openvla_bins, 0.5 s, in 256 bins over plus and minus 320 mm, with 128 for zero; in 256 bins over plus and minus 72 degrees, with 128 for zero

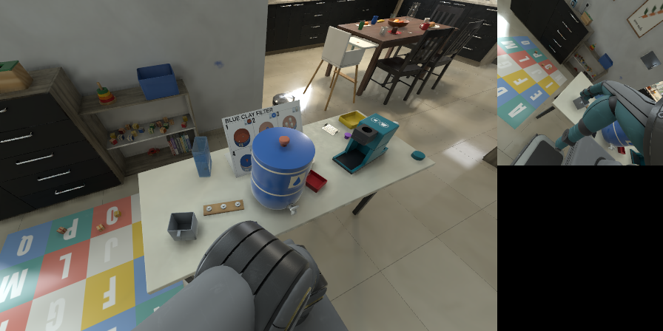R -260 312 199, 0 67 74, -42 -67 61, 81, tips 13 -10 103, 18 89 104, 3 90 105. Base. Head -25 48. Camera 780, 0 -67 -74

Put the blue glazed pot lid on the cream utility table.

122 118 137 127 132 131 255 128 128 128 128 128 128 128 128 128 128 128 128 128 128
